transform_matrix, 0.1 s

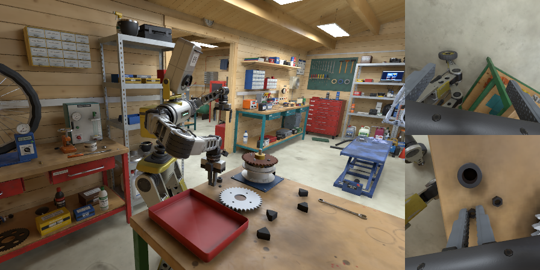R 313 -161 14, 0 1 -100, 95 -31 0, 12. L 241 437 213, 0 0 -100, 98 -19 0, 110. Base. Camera 503 -1074 500, -25 93 -26, 96 27 3
right matrix: 0.315 0.949 -0.001 0.313 0.949 -0.315 0.006 -0.161 0.005 -0.002 -1.000 0.014; gripper: 0.012
left matrix: 0.194 0.981 -0.003 0.241 0.981 -0.194 0.001 0.437 0.000 -0.003 -1.000 0.213; gripper: 0.110
base: 0.000 0.000 0.000

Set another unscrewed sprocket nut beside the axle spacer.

right matrix: 0.314 0.949 0.000 0.313 0.949 -0.314 0.006 -0.161 0.005 -0.002 -1.000 0.014; gripper: 0.022
left matrix: 0.194 0.981 -0.003 0.241 0.981 -0.194 0.000 0.437 0.000 -0.003 -1.000 0.213
